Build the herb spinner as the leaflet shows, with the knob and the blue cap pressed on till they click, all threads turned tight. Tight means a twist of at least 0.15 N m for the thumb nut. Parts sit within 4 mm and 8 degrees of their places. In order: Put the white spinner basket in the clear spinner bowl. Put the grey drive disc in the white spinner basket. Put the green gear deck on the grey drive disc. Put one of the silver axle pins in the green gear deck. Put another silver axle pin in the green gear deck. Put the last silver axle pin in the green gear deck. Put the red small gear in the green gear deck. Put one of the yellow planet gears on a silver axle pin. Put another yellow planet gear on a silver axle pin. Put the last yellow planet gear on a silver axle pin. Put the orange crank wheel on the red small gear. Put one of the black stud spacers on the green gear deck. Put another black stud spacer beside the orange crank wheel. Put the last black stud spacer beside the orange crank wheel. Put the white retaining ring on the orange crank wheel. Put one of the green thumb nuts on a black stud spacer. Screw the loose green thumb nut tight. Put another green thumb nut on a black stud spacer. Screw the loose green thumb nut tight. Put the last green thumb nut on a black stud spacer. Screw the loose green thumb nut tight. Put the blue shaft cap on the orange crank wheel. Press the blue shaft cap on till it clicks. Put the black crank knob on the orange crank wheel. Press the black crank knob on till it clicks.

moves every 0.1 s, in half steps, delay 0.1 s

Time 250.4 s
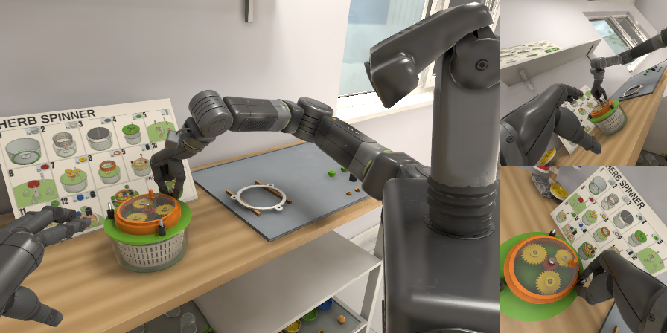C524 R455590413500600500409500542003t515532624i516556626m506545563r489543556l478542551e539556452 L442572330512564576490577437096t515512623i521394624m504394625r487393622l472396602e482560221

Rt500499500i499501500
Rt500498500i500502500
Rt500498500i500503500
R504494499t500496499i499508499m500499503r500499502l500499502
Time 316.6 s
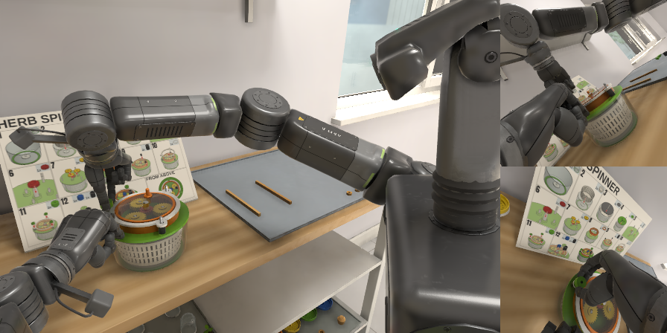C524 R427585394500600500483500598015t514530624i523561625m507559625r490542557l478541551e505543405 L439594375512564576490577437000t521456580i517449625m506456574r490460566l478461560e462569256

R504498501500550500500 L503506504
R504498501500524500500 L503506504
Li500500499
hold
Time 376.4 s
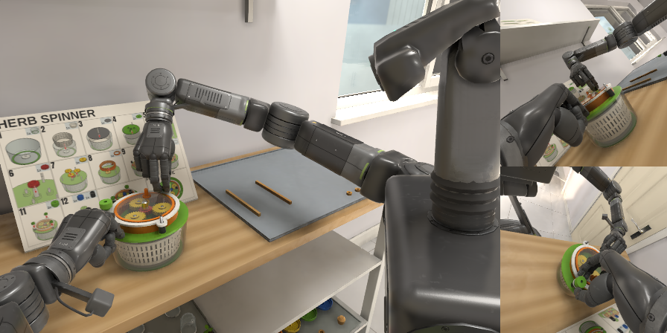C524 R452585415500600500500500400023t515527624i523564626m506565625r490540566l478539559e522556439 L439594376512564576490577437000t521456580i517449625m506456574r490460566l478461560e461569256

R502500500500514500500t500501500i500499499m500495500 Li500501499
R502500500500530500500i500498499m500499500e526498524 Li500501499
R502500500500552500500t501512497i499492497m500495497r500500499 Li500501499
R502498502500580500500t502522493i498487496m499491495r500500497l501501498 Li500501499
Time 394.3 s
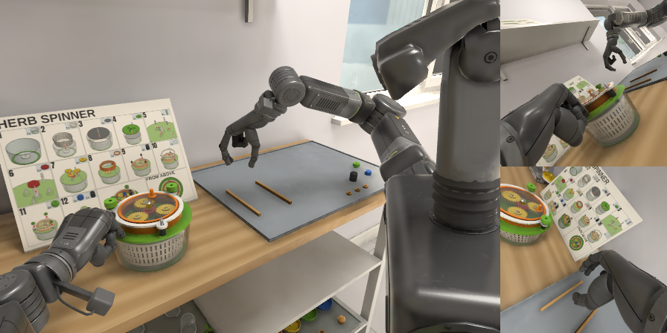C524 R496582443499600500405500533044t515517624i523576625m507576625r490540566l479540559e590558462 L439593376512564576489577437000t521456580i517451625m506456574r490460566l478461560e461569256

R591514565500490498500 Li500501499
R591516567500490498500 Li500500499
R594516568500490498500
R594516568502490500500e556572469
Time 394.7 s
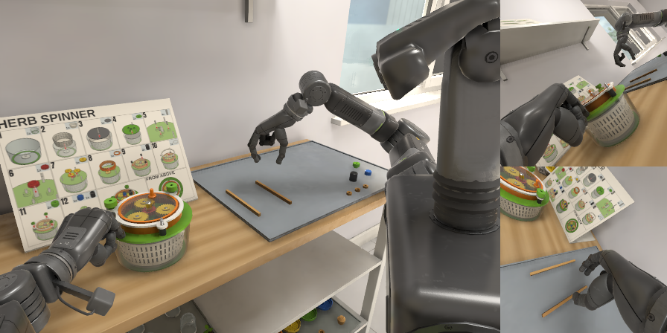C524 R515586457499600500403500526044t515517624i523576625m507576625r490540566l479540559e608574459 L439593376512564576489577437000t521456580i517450625m506456574r490460566l478461560e461569257

R593514566502492500500e546570469
R591514565500492500500 Li500500499
R591516567500490498500e542536469 Li500499500
R591516567502490498500
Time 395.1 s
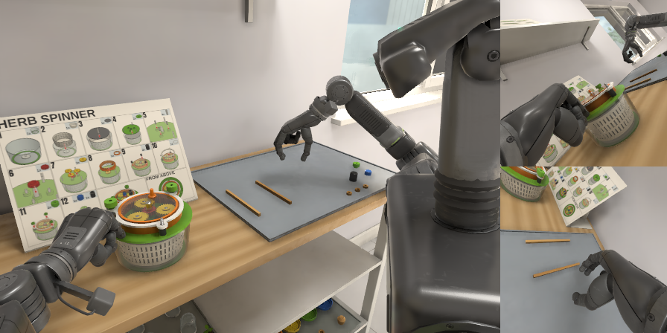C524 R534589471499600500402499520044t515517624i523576625m507576625r490540566l479540559e618587452 L439593376512564576489577437000t521456580i517450625m506456574r490460566l478461560e462569257

R592514569502490498500
R592514569500490500500
R591516567500490500500
R591516567502490498500 Li499499500
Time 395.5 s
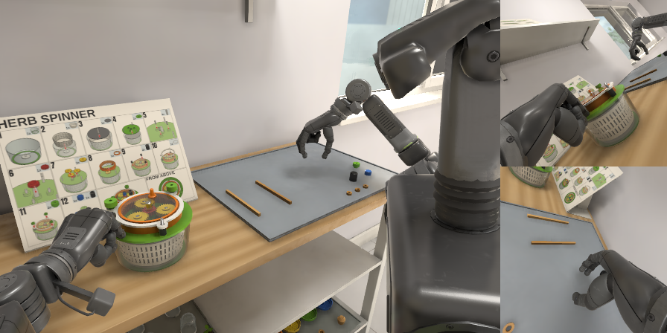C524 R555593487499600499401499512044t515517624i523576625m507576625r490540566l479540559e625592446 L439594376512564576489577437000t521456580i517450625m506456574r490460566l478461560e462569256

R591514567502490498500
R591514567502490498500 L498508498
R591514567502492500500e512470500
R592516569502492500500e507460507
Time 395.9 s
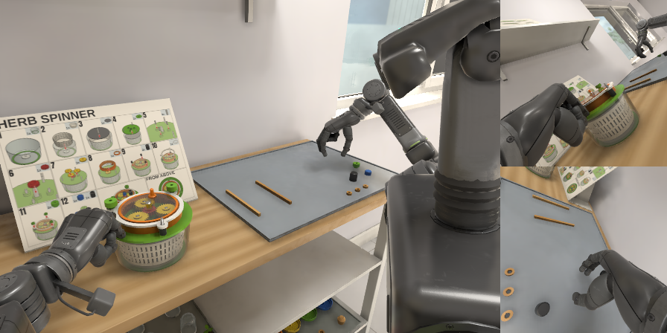C524 R574597500499600500400499506044t515517624i523576625m507576625r490540566l479540559e627590445 L439594376512564576489577437000t521456580i517449625m506456574r490460566l478461560e462570256

R589516567502490498500e500452512
R580516560502490498500
R557518544
R535520527
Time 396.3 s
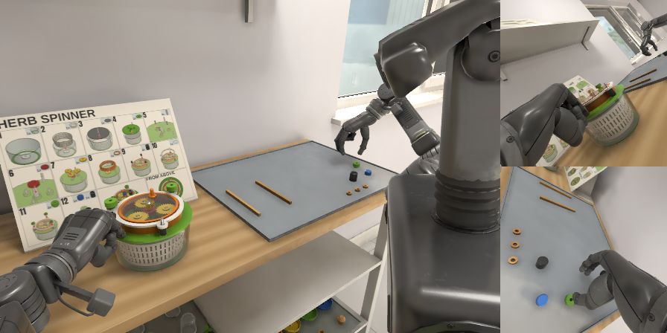C524 R590600512499600500400499500044t515517624i523576625m507576625r490540566l479540559e627583447 L439594376512564576489577437000t521456580i517449625m506456574r490460566l478461560e461570257

R516520512502498498500
R507518505
R500518502
R500516500 Li500500499
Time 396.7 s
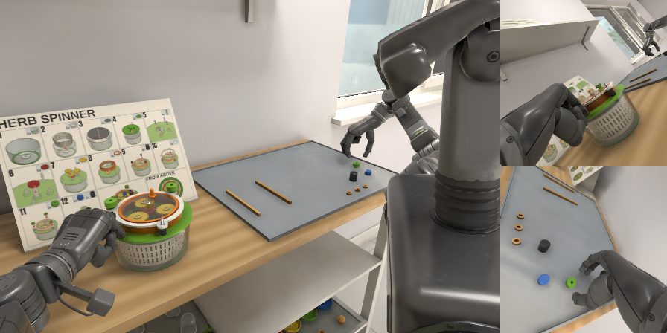C524 R595605516500600500400500498044t515517624i523576625m507576625r490540566l479540559e626582448 L439594376512564576489577437000t521456580i517449625m506456574r490460566l478461560e462570256

hold
hold
R498498498
hold
hold
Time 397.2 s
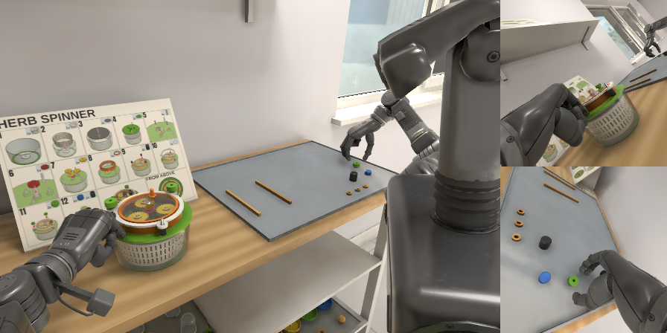C524 R595607516500600500400500498044t515517624i523576625m507576625r490540566l479540559e626583448 L439594376512564576489577437000t521456580i517449625m506456574r490460566l478461560e462570256

hold
hold
hold
R495496497 Li500501499
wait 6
R499504492t500505500i500495500m500495500
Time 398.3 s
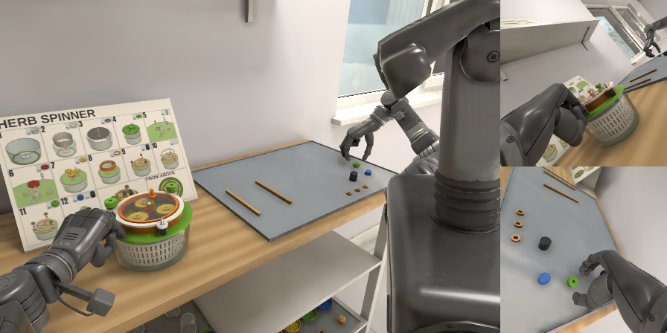C524 R595607516500600500400500498044t515517624i523576625m507576625r490540566l479540559e626583448 L439594376512564576489577437000t521456580i517449625m506456574r490460566l478461560e462570256

R498510488
R500516486t500505500i500495500m500495500
R500520486t500505500i500495500m500495500
R500518490t500504500i500495500m500495500
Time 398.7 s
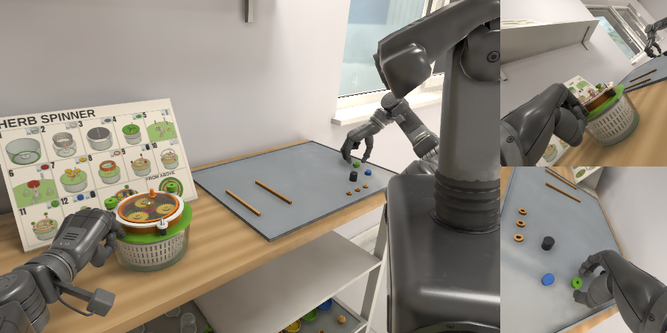C524 R595609514500600500400500498033t515522625i523571625m506571625r490540566l479540559e628584446 L439594376512564576489577437000t521456580i517449625m506456574r490460566l478461560e462570256

R497512494t500505500i500495500m500494500
R498506498t500505500i500495500m500494500
Rt500505500i500495500m500494500
Rt500505500i500495500m500494500
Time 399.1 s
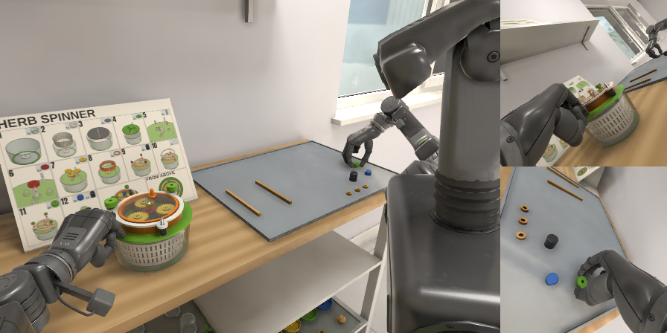C524 R595612513500600500400500499020t515528625i523564626m506563626r490540566l479540559e629586445 L439594376512564576489577437000t521456580i517449625m506456574r490460566l478461560e461570256

Rt500500499m500499500
Rt501507498i500497499m500497498
R500496498t501515496i499495498m499494497r500500497l500500498 Li500501499
R500482498t502520494i499493497m499492496
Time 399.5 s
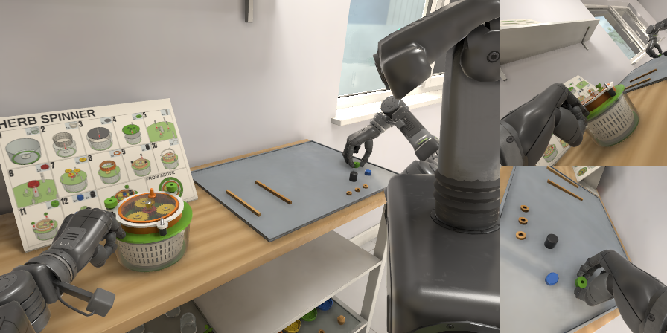C524 R595612513500600500400500498018t515528624i524562626m507561625r490540566l479540559e629586445 L439594376512564576489577437000t521456580i517449625m506456574r490460566l478461560e461570256

R497468496t502518494r500500497l501500497
R493458493500498500500t501517495i499491497m500491497r500500497
R486454486500496500500t500511497i499493498m500494498l501501498
R476458475500494500500r500500497l500501498
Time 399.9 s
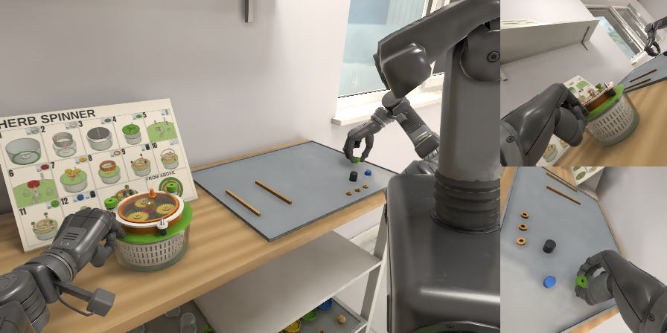C524 R594605512500600500400500497016t515531624i524563625m506561626r490540561l479540555e628584446 L439594376512564576489577437000t521456580i517449625m506456574r490460566l478461560e461570256

R464466463500492500500l500500498e513492492
R443474444500486500500t501512497r500501497l500500498
R426478427500480500500
R416480416500478500500i498493498m500493497r500501498l500501498
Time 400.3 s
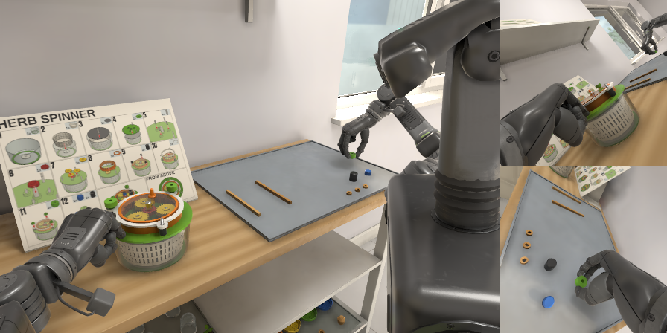C524 R584599502500600501401500488017t515530624i524562625m506561626r490541558l478540553e631584444 L439594376512564576489577437000t521456580i517449625m506456574r490460566l478461560e462570256

R414480414498478500500t501515496i498492498r500501498
R412480415498478500500t501517495i498491497m500492496e494506503
R412480417498478500500r500501499l500501499e489504508
R414480416500478502500r500502499e484502513
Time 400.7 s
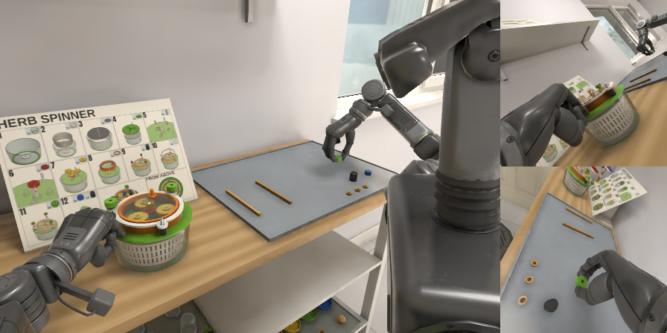C524 R568596487501600501403501475016t515530624i523562625m506561625r490541556l478541551e631585443 L439594376512564576489577437000t521456580i517449625m506456574r490460566l478461560e462569257

R414480414498478502500 Li500500499
R414480414498478500500 L500508498
R412480415498478500500
R412480415500478502500
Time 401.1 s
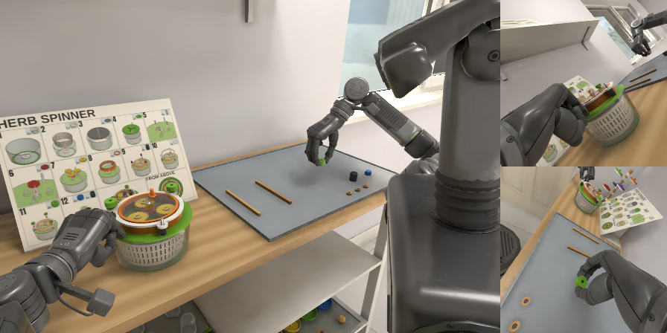C524 R549592469500600500409501459016t515530624i523562625m506561625r490543556l478542551e626582448 L439594376512564576489577437000t521456580i517449625m506456574r490460566l478461560e462570256

R414480414500478502500
R416480416500478500500 Li500501499
R414480414498478500500 Li500501499
R414480416498480500500
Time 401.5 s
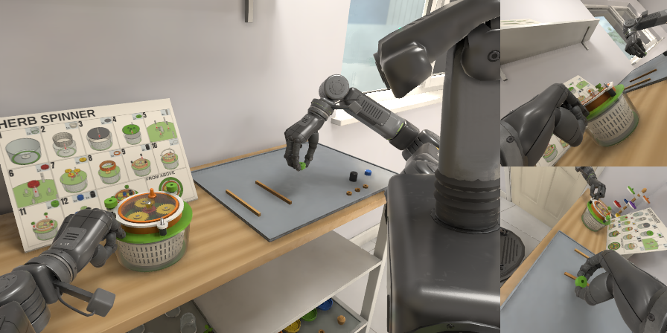C524 R534589454501600501416501446016t515530624i523562625m506561625r490543556l478542551e619577453 L439594376512564576489577437000t521456580i517449625m506456574r490460566l478461560e462570256

R414480414500478502500
R416480414500478502500 Li500501499
R416480414500478502500 Li500501499
R416478416500478500500 Li500501499
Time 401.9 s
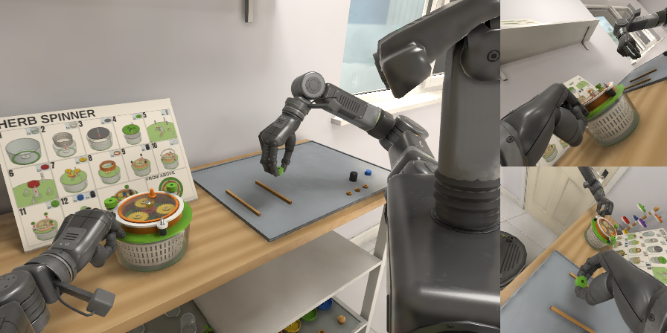C524 R514585435500600501426500433016t515530624i523562625m506561625r490543556l478542551e600567461 L439594376512564576489577437000t521456580i517449625m506456574r490460566l478461560e462569256

R416480418500478500500e401452513 Li500501499e500502500
R414480414498478500500e398448506 Li500501499
R416478416498480502500 Li500501499
R418480416500480502500 Li500501499
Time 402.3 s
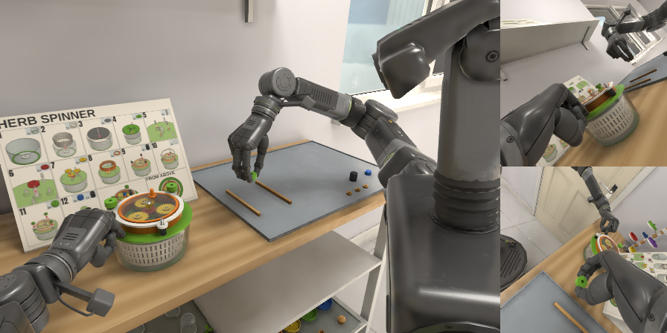C524 R499582420501600500436500423016t515530624i523562625m506561625r490543556l478542551e584560463 L439594376512564576489577437000t521456580i517449625m506456574r490460566l478461560e462569256

R418482416500478502500 Li500501499
R416486414500478502500e384466472 Li500501499
R414488414500478500500e389464463 Li500501499
R416490414500478500500 Li500501499
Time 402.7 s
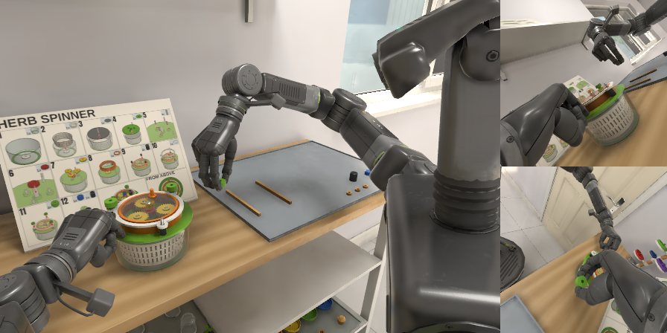C524 R482579404500600500448500415016t515530624i523562625m506561625r490543556l478542551e561552460 L439594376512564576489577437000t521456580i517449625m506456574r490460566l478461560e462569257

R416492414500478502500 Li500501499
R416496414498478502500 Li500501499
R421500419498480502500e401490435
R442504440500486500500
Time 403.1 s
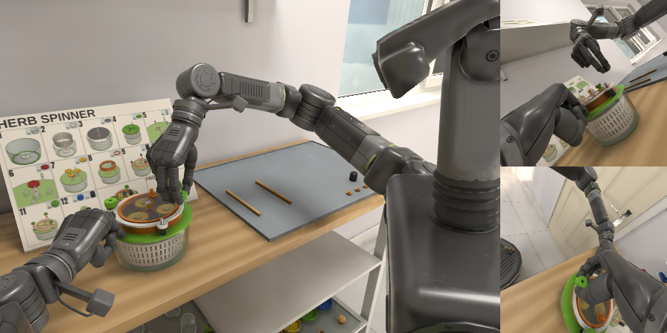C524 R464578387500600500462500408016t515530624i523562625m506561625r490543556l478542551e538548449 L439594376512564576489577437000t521456580i517449625m506456574r490460566l478461560e462569256

R466504465500492502500 Li500502499
R488506486500496502500
R497506496
R500504500
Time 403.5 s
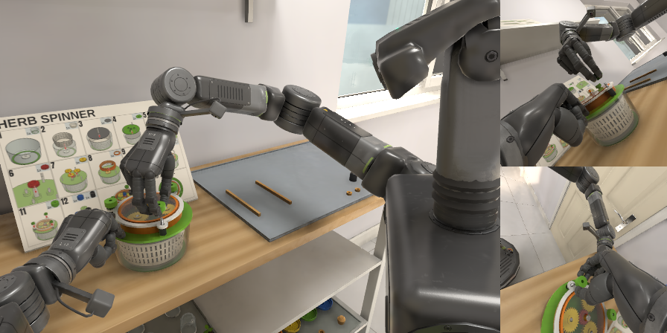C524 R458579380500600500467500405016t515530624i523562625m506561625r490543556l478542551e528547441 L439594376512564576489577437000t521456580i517449625m506456574r490460566l478461560e462569256

Li500502499
Li500502499
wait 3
Li500503499
R504500501
Rt502518494i499491497m500493497
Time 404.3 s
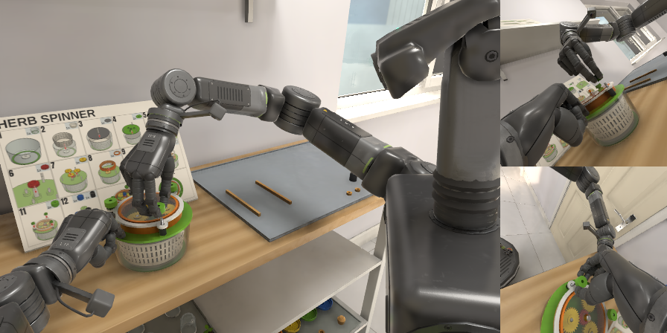C524 R457580380500600500467500406016t515530624i523562625m506561625r490543556l478542551e528548441 L439594375512564576489577437000t521456580i517449625m506456574r490460566l478461560e462569256

hold
hold
hold
Li500503498
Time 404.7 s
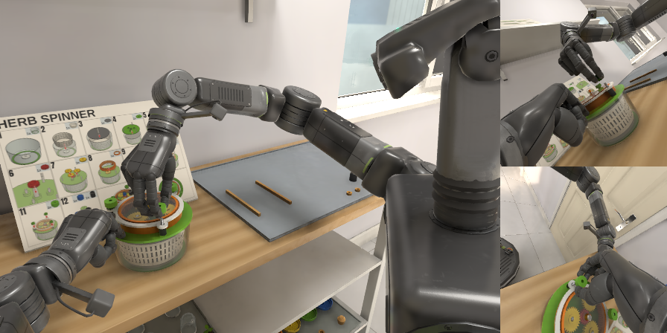C524 R458580380500600500467500406016t515530624i524562625m507561625r490543556l478542551e528548442 L439594376512564576489577437000t521456580i517449625m506456574r490460566l478461560e462569256

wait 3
R502500500
R504504499
R506508499
R506510499
R502510500
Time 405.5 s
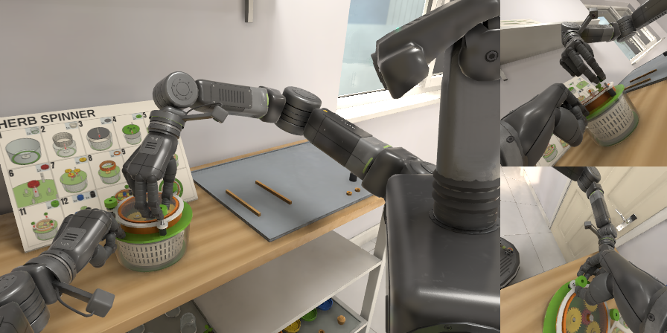C524 R458581380500600500467500406016t515530624i524562625m507561625r490543556l478542551e528548442 L439594376512564576489577437000t521456580i517449625m506456574r490460566l478461560e462569256

R502510502
R502510500
R502510500 Li501504498
R502510500
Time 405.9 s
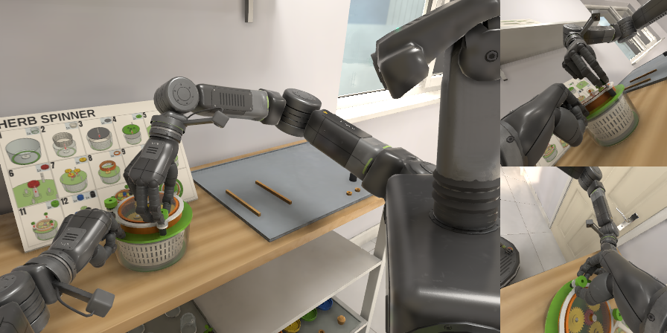C524 R459583380500600500467500406016t515530624i524562625m507561625r490543556l478542551e529549443 L439594376512564576489577437000t521456580i517449625m506456574r490460566l478461560e462569256

R502510500
hold
hold
R502500500500504500500 L500506500i500503498
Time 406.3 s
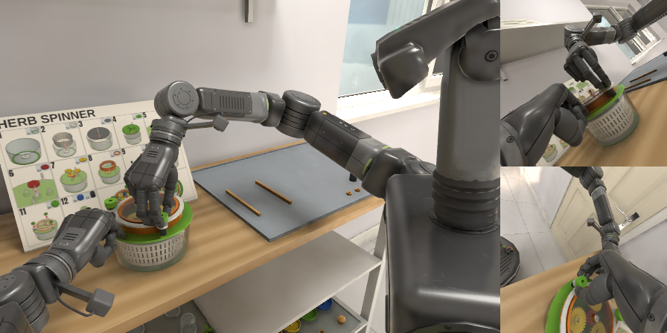C524 R459585380500600500467500406016t515530624i524562625m507561625r490543556l478542551e529550443 L439594376512564576489577437000t521456580i517450625m506456574r490460566l478461560e462569256

R502500500500522500500t503525491i498487496m499489496
R502500500500544500500t504530488i497484494m499486494e526474512 L500508500
R502500500500568500500 Li500502499
R502500500500588500500t505530488i497484494e547432505 L500506500
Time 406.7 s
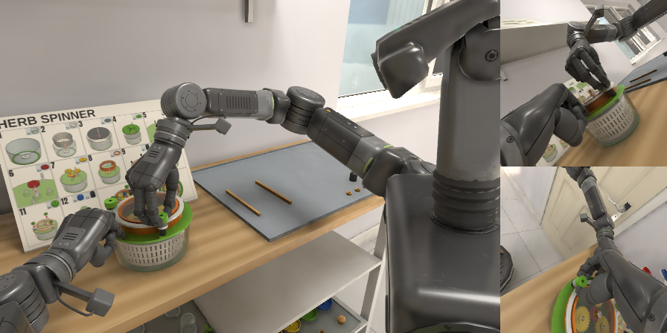C524 R458585380500600500449500414015t514531624i524562625m507561625r490543556l478542551e531548444 L439594376512564576489577437000t521456580i517450625m506456574r490460566l478461560e462569256

R502500500500596500500
R502500500500596500500
R502500500500596500500e516418459 L500508498i500501499
R502500498500596500500t506530487 Li500501499
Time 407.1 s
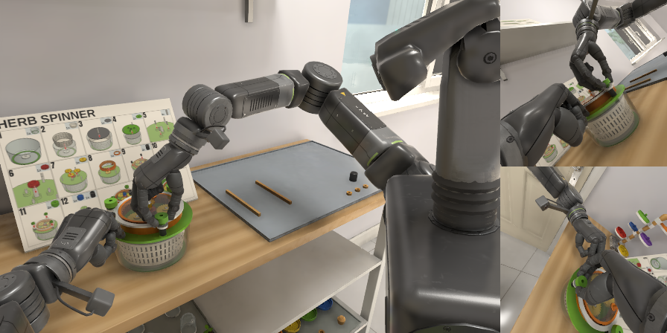C524 R459585380500600500405500470015t514531624i524561625m507561625r490543556l478542551e540531441 L439594376512564576489577437000t521456580i517450625m506456574r490460566l478461560e461569256

R502500498500598500500 L500506498i500501499
R502500498500602500500e475434417 Li500501499
R502500500502608500500 L500508500i500501499
R500500500502612500500e457450391
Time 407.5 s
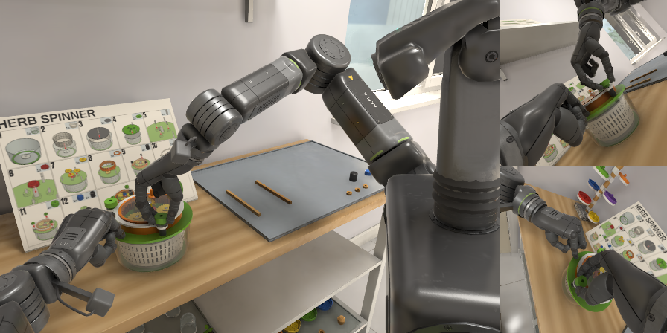C524 R459585380500600499404501529015t514531624i524562625m507561625r490543556l478542551e538520431 L439594376512564576489577437000t521456580i517450625m506456574r490460566l478461560e462569256

R500500500502612500500e443484408 Li500500499
R500500500502612500500t507530488m498486494e435510421
R500500500502612500500 L500506502i500501499
R502500500500610500500
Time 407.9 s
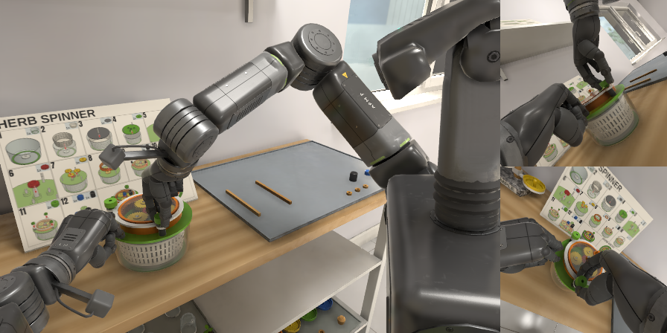C524 R458585380500600500460500592015t516531624i524562625m506560625r490543556l478542551e525516410 L439594375512564576490577437000t521456580i517449625m506456574r490460566l478461560e462569257

R502500500500610500500
R502500500500608498500
R502500500500610498500t502531487i497483494m500488495e440564465 L502506502
R502500502500610498500e450556463
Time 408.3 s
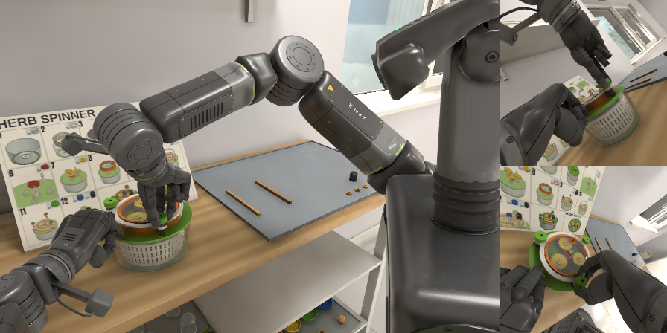C524 R458585380499600500534500594014t518531624i524562625m505559625r490543556l478542551e514524398 L439594375512564576490577437000t521456580i517449625m506456574r490460566l478461560e462569257

R503502504500606498500e471528444
R502500502500590500500e487504431 Li500502499
R502500500500566500500e493502442
R502500502498538500500
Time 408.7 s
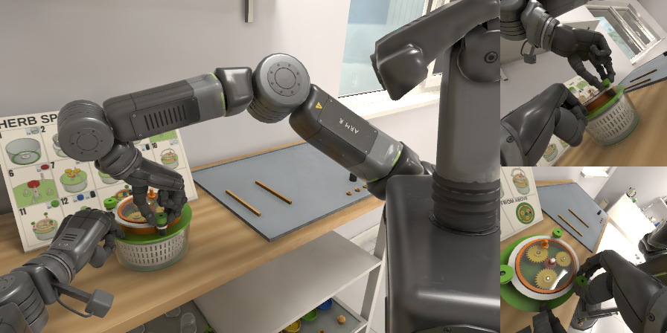C524 R458585380500600501583499556014t518531624i525561625m506559625r490543556l478542551e510526387 L439594375512564576490577437000t521456580i517449625m506456574r490460566l478461560e461569257

Rt501530487i496483493
R502500502t501527489i496484494m500489495 Li500502499
Rt501530487i496483493m500488494 Li500502499
Rt501529488i497484493 L500508500i500502499
Rt500514496i499492498m500494498 Li500502499
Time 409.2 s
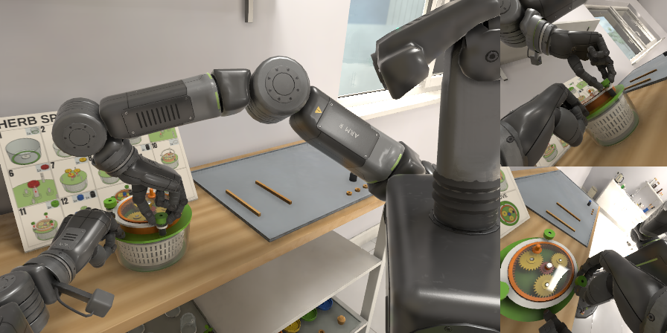C524 R458585380500600500586500551015t517531624i524562625m506560625r490543556l478542551e510527387 L439594375512564576489577437000t521456580i517449625m506456574r490460566l478461560e462569257

R502500500500496500500t500499500i501500500m499500500
R502500500500482500500i500501500m500501500 L502506502
R502500502500462500500t500499500i500501500m500502500e506492515
R502500502500434500500t499499500i499502500m500502500e510492541
R503500504500408500500t499497500i499503500m500504500e511498569
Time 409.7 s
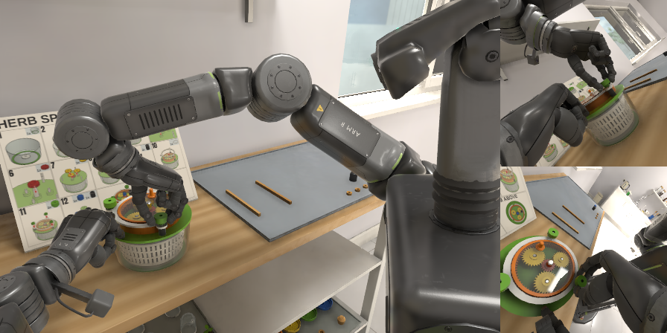C524 R459585380500600500575499566019t518528625i525564626m506561625r490543556l478542551e512525390 L439594375512564576490577437000t521456580i517449625m506456574r490460566l478461560e462569257

R502498502498392502500t498493500i499507500m500510500r500499502l500500502 Li500503499
R500496502498388502500i500505500r500498506l501498505
R500496502500386502500t499498500m500504500r500498504l501496505
R500498502502386500500t499501500r500497504l501498505
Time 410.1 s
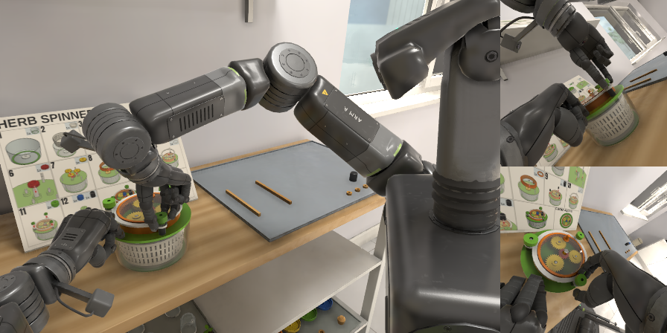C524 R458585380500600500511500599033t516522625i524570626m506571625r490541560l478541554e518521404 L439594375512564576490577437000t521456580i517449625m506456574r490460566l478461560e462569256

R502498502500388500500r500498503l500500503
R502498502500386500500r500499503l500500503 L502508502
R504498501500386500500
R504498501500386500500r500500502e552528597 Li500503498
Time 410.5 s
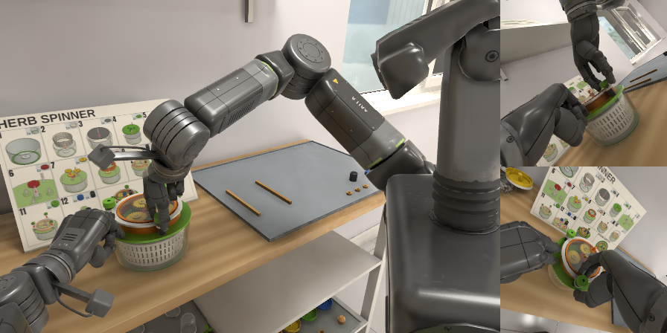C524 R458585380500600500445500583032t515524625i524570626m506570625r490539563l478539558e525520417 L439594375512564576490577437000t521456580i517449625m506456574r490460566l478461560e462569256

R502498502500386500500
R502500502500386500500r500501501e544554590
R500500502500390500500r500501501
R500500502498396500500
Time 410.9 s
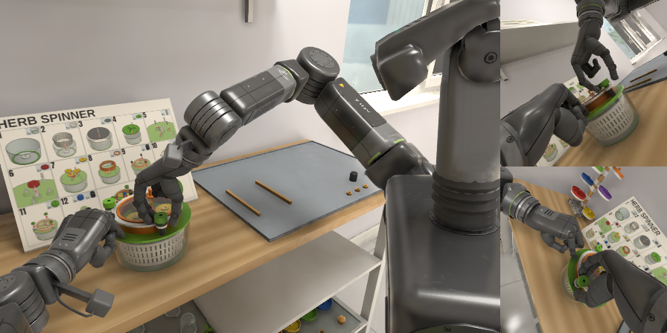C524 R459585380500600501402500519032t515524625i524570626m506570625r490539565l478539559e534528435 L439594375512564576490577437000t521456580i517449625m506456574r490460566l478461560e462569256

R500500502498404500500 L502508500
R500500502498406500500e494582537
R500498500500406500500e469602521
R500500502500402500500e452602501
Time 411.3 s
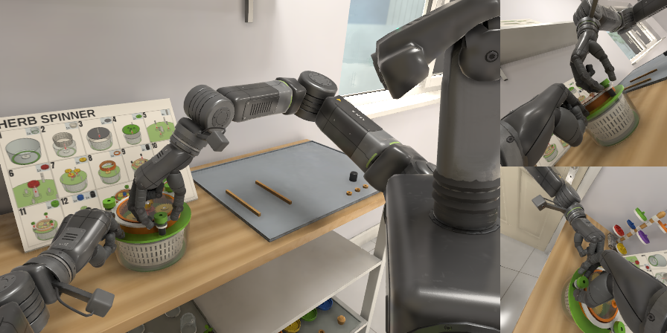C524 R459585380500600500417500445032t515524625i524570626m506570625r490540566l478539559e535547447 L439594376512564576490577437000t521456580i517450625m506456574r490460566l478461560e462569256

R502502500500394500500
R502498500500390500500 L502506500
R502498498500388500500
R502500498500386500500e424510427
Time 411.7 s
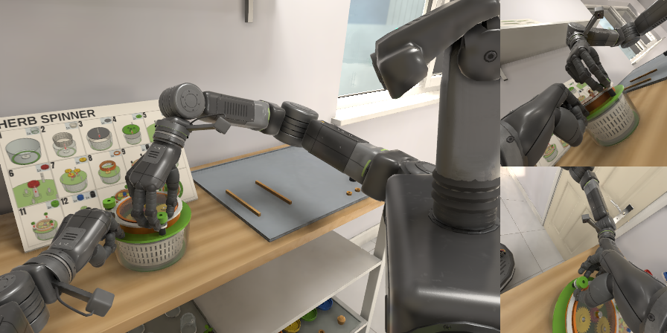C524 R459585381500600500475500403032t515524625i524570626m506570625r490540566l478539559e523560441 L439594376512564576490577437000t521456580i517450625m506456574r490460566l478461560e462569256

R502500498500384500500e426492414 Li500502499
R502498500502388502500
R502498500502392502500e442472404
R502500498502406500500e460444409
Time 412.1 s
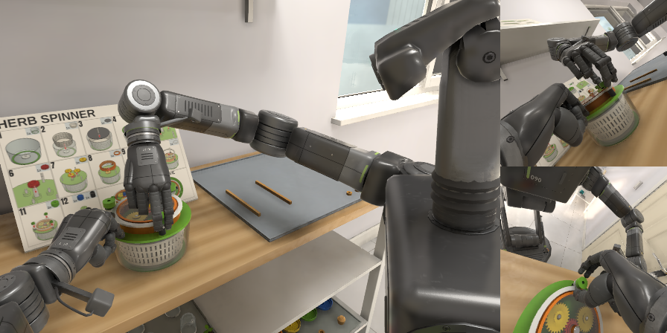C524 R459585380500600499550500414031t515524625i524570626m506570625r490540566l478539559e510558424 L439594376512564576490577437000t521456580i517450625m506456574r490460566l478461560e462569256

R502500498502432500500e483424428
R502500502502450502500e492418436
R501498504502462502500e500426437 Le500502502
R500498502502476502500t498500500
